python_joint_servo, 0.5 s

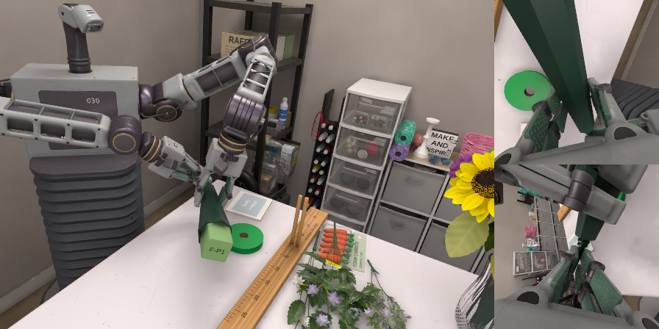R joints 109 4 -101 97 -65 25 85, 409 332 125, -4 81 -58, -4 -59 -81, 8. L joints -22 125 23 104 137 -76 14, 509 334 124, -6 -27 -96, -13 -95 28, 46. Torso joints 298. Camera 1191 196 581, -85 28 -46, 27 96 9
right.servo_j([1.896, 0.075, -1.758, 1.690, -1.138, 0.435, 1.483])
right.gripper.move(0.008)
left.servo_j([-0.389, 2.180, 0.399, 1.821, 2.386, -1.329, 0.245])
left.gripper.move(0.046)
torso.move(0.298)

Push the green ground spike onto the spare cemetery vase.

right.servo_j([1.865, 0.081, -1.739, 1.655, -1.120, 0.469, 1.429])
right.gripper.move(0.000)
left.servo_j([-0.388, 2.179, 0.399, 1.822, 2.385, -1.328, 0.245])
left.gripper.move(0.036)
